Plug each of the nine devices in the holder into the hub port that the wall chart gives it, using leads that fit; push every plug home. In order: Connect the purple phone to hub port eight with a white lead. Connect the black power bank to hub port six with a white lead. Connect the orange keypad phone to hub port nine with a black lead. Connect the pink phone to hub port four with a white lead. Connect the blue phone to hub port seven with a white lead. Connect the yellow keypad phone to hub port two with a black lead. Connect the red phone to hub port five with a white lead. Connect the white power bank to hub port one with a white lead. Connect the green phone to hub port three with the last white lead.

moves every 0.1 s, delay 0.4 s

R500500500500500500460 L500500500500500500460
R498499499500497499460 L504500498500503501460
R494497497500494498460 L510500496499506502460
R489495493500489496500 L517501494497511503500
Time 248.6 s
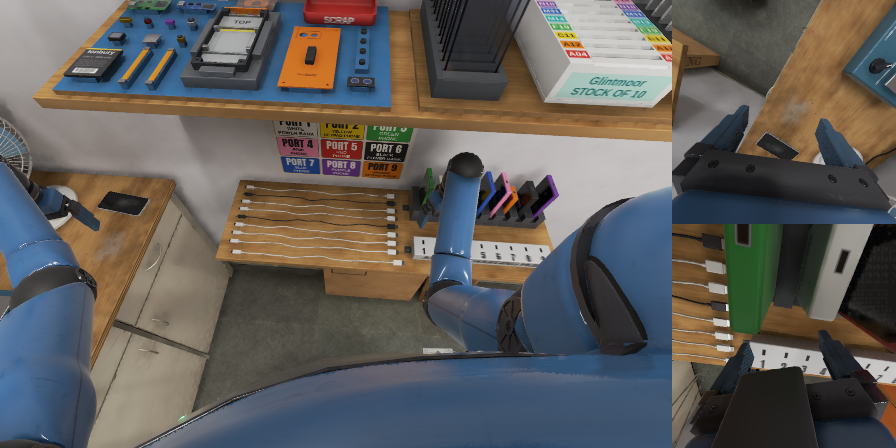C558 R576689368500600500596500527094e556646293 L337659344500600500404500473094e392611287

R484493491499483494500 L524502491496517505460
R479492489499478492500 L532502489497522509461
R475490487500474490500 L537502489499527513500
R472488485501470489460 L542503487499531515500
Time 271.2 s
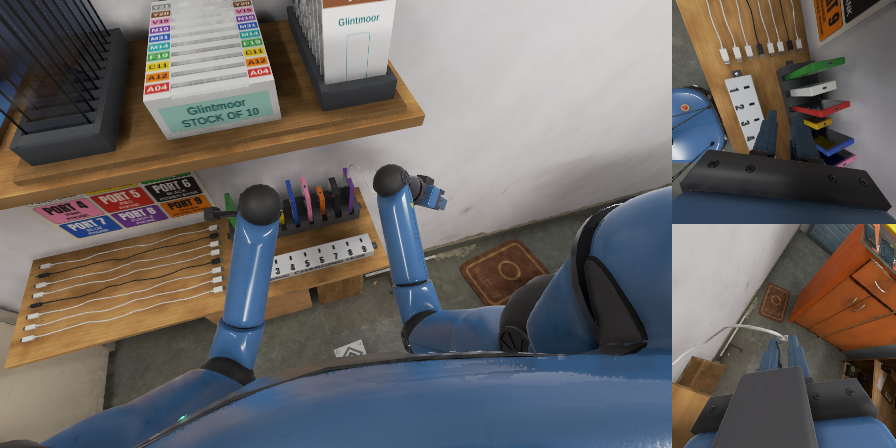C558 R573663368568571520562460432015e545649284 L443660341462587530520476595022e449649254

R516500515509514509500 L469509479497502512500
R511500510507509506500 L479506486499502509500
R506500505504506504500 L488503491500502505500
R502499503502503502500 L494501495
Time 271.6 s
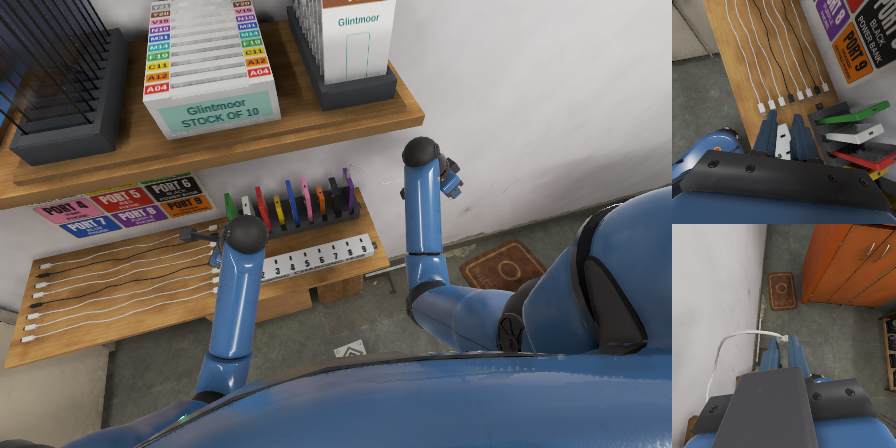C558 R584663378558580514539489409015e549645296 L422666326441579518524496597022e446651241

L498500498500500501500
R500500500 L499500500
hold
hold
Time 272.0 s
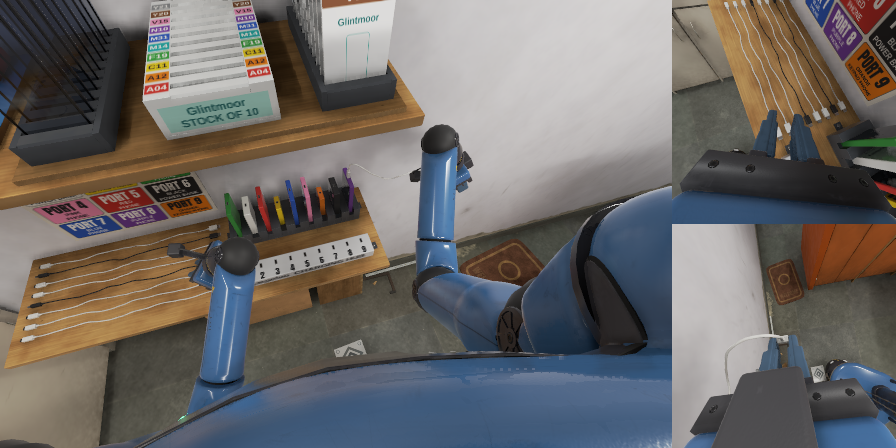C558 R589663382552584514527500404015e551643300 L414669321434572519527500596022e444652234

hold
B500501500
B500507500
L500500500 B499515500
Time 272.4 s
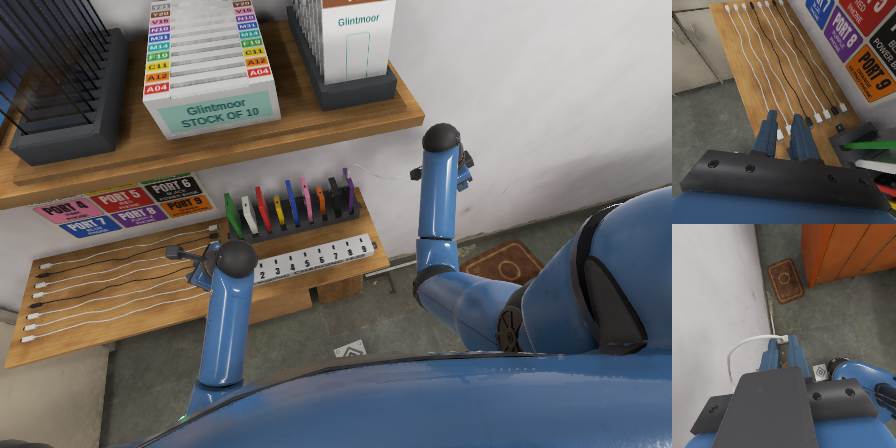C558 R589663382552584514526500404015e551643300 L414669320433572519527500596022e444652234

B498524500
B498532500
B498539499
B498544499
B497549500
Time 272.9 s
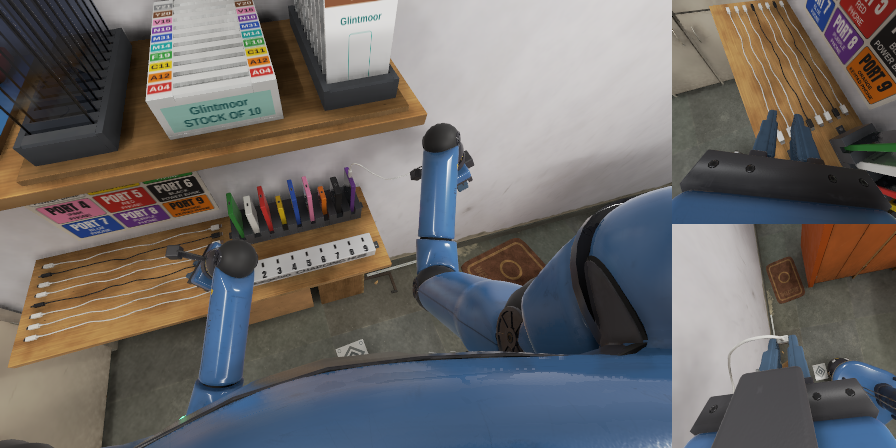C558 R588664382552584514527500404015e548643298 L413668320433572519527500596022e441652233

B497554500
B497556499
B497557499
B496558500
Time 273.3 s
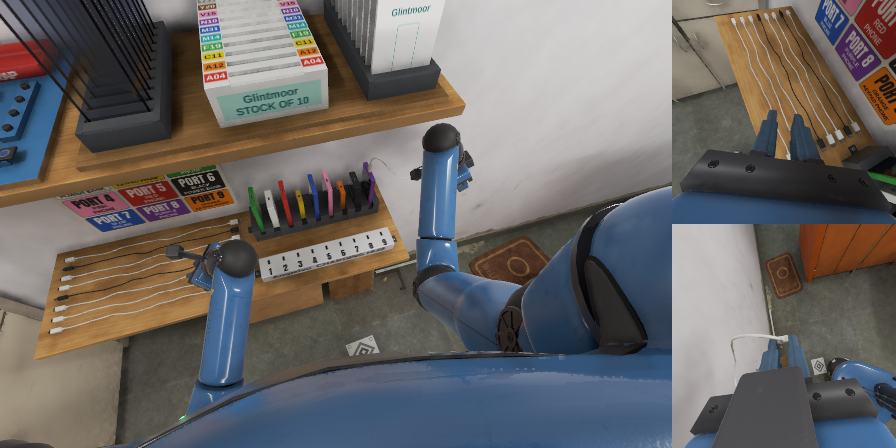C558 R589663382552584514527500404015e549643299 L414669321433572519527500596022e442652233

B496557500
B497553500
B498550500
B498545499
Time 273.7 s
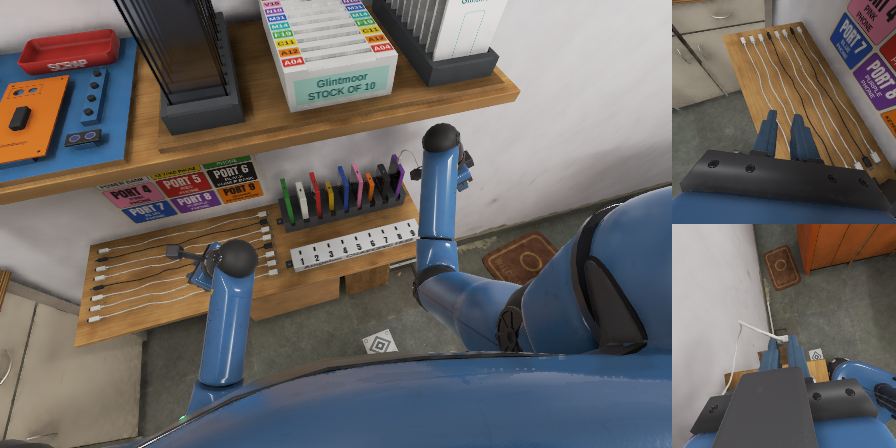C558 R589663382552584514527500404015e548643298 L414669321433572519527500596022e441652233

B497539499
B498532500
B499525500
B499517500
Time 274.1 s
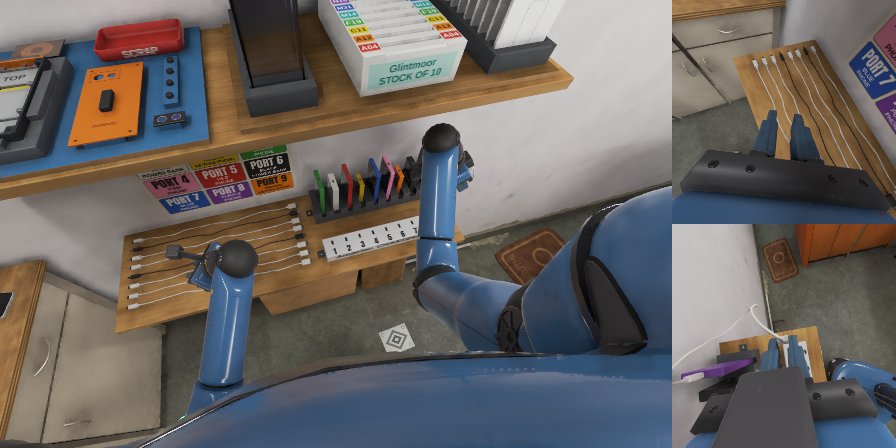C558 R589663382553584515527500404015e550643299 L414669321433572519527500596022e443652234

B499509500
hold
hold
hold
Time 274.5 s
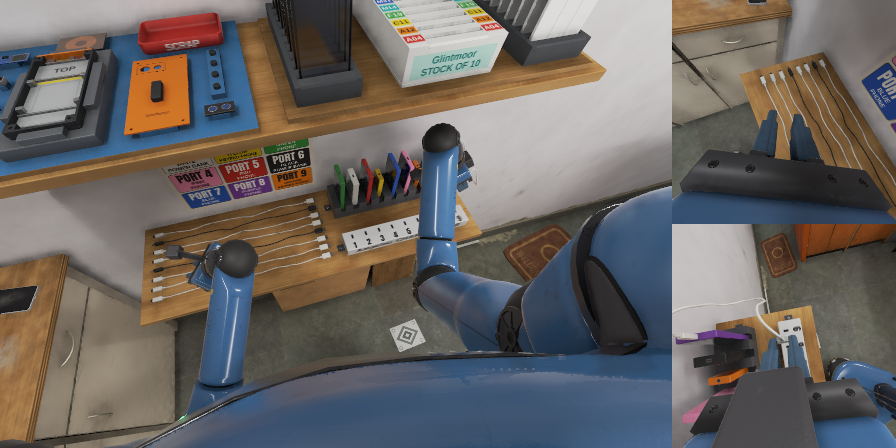C558 R589663382553584515527500404015e552643300 L414669321433572519527500596022e445652234

hold
hold
R498499499
R499503500
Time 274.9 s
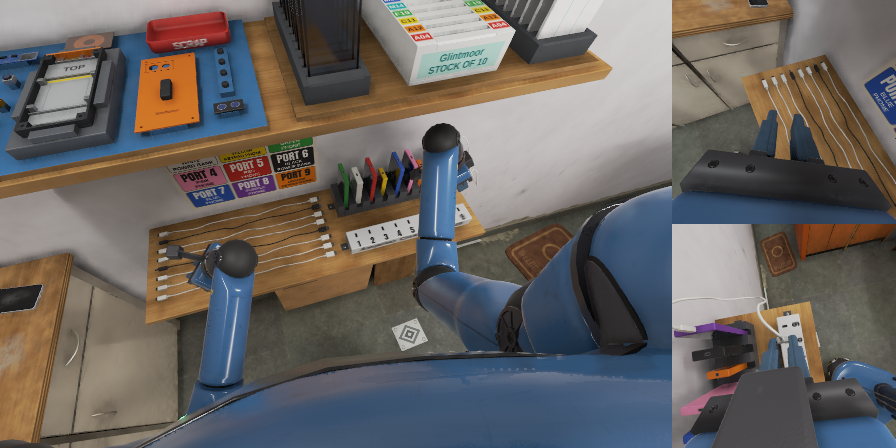C558 R588663382552584514527500404015e551643300 L414669320433572519527500596022e444652234

R500509500
R500517501
R499524502
R499527501
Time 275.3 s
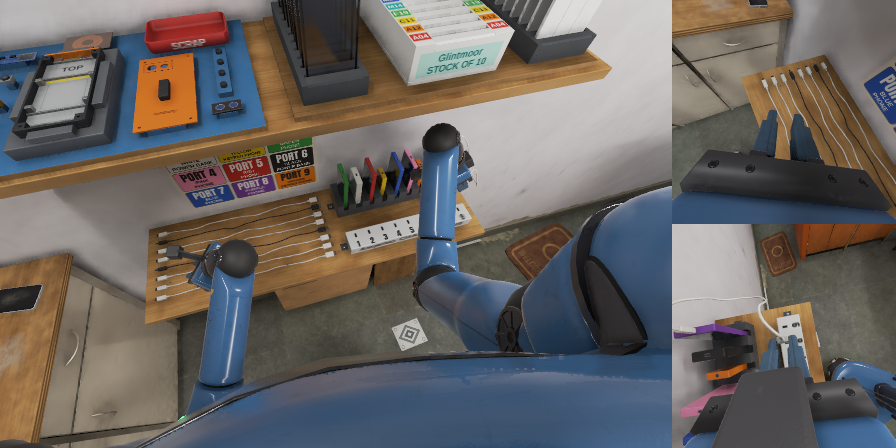C558 R589663382553584515527500404015e552643300 L414669321433572519527500596022e445652234

R499528500
R499528499
R499527500
R500526500
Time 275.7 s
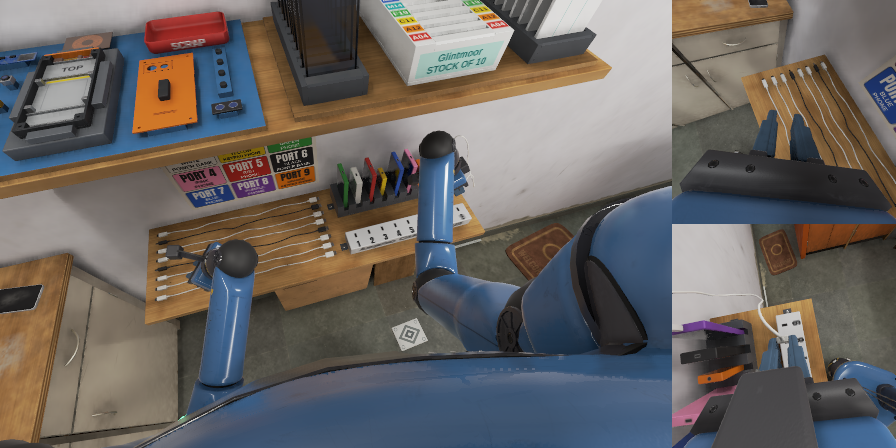C558 R588672383553584514526500404015e551644297 L414669321433572519527500596022e444652234

R500524500
R500518500
R499511499500499500500
R499504499
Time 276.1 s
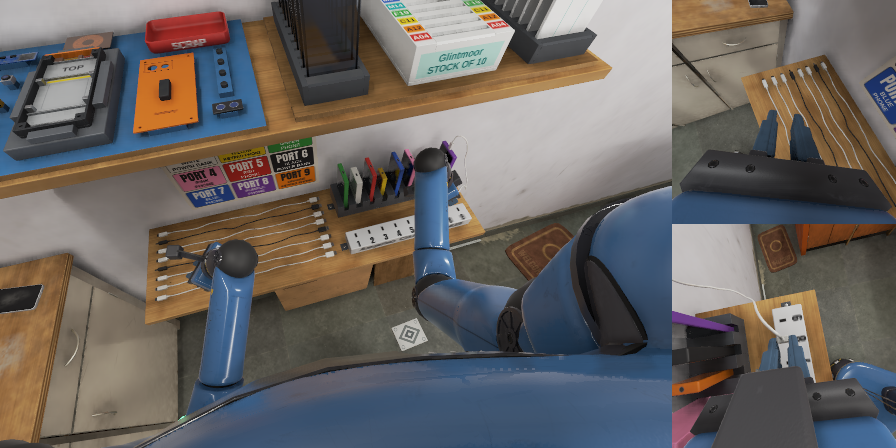C558 R588685383553584514526500404015e551645295 L414669321433572519527500596022e445652234

hold
hold
hold
hold
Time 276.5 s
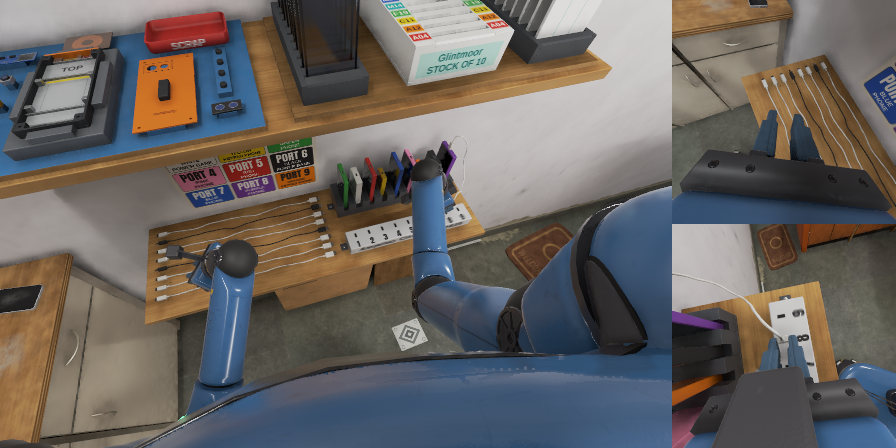C558 R588692383552584514527500404015e551646294 L414669321433572519527500596022e444652234

hold
R500499501
hold
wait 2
R500503500501500499500
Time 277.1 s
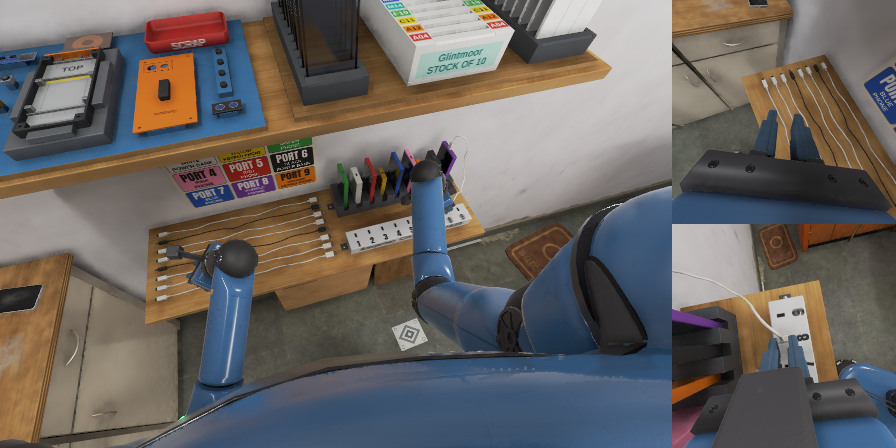C558 R588692383552584515527500404015e551645295 L414669321433572519527500596022e444652234

R500506500501500498500
R500507499
R500507499
R501507500
